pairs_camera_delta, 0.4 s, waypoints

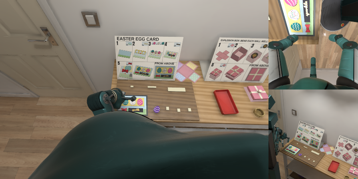R -94 97 710, 0 46 89, -52 76 -40, 99, tips 0 -57 153, 51 29 153, -51 29 152. Base. Camera 812, 0 -47 -88

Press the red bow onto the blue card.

position x=-2 y=+0 z=-3 rotation rx=-0.3 ry=-0.1 rz=+0.0 grip=+48 thumb thumb_x=+0 thumb_y=-24 thumb_z=+1 index index_x=+22 index_y=+13 index_z=+0 middle middle_x=-23 middle_y=+13 middle_z=+0 | base forward=+0 left=+0 turn_left=+0.0
